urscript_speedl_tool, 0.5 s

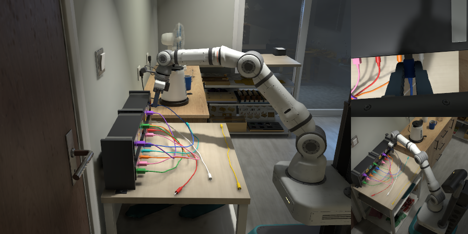R -101 472 1402, -26 97 0, 2 0 100, 15. Base. Camera 624, 0 36 93, 100 1 0

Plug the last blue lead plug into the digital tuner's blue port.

speedl(in_tool([0.024, 0.000, 0.006, 0.00, 0.00, 0.00]), a=5)
rq_move(255)
set_base([0.000, 0.000, 0.000])
